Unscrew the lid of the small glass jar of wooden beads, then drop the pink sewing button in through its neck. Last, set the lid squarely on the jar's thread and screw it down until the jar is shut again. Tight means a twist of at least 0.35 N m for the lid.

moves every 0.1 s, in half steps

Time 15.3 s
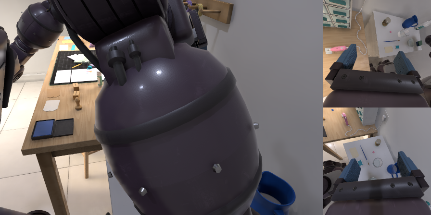C532 R504528333526556579591459499094e522581274 L455552444575562477499466406094e359584448

hold
R500502500 L500502500
R502504500e488504490 Le497498496
Re477506479 L500502500e495494493
Re465504469 L500502500e490488489
R498502500e456504464 Le490486485
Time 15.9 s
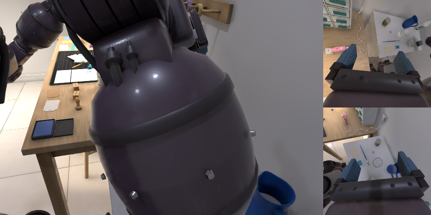C532 R504528333526556579591458499094e518581270 L455552444575562477499466406094e358583447

Re449504459 Le489486483
Re445500458 Le489484483
Re445496458 L500500500e489482481
R498500500e445494462 L498500500e489482481
Re448492466 L500500500e489482481
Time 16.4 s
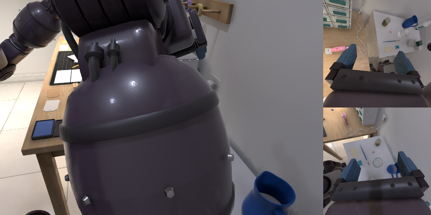C532 R504528333526556579591458499094e504580260 L455552444575562477499466406094e355579442

R500500500e453492469 L500500500e491484483
R500500500e461492474 L500498500e492486485
R500498500e471492482 Le494488489
Re482492487 L500498502
L498498500
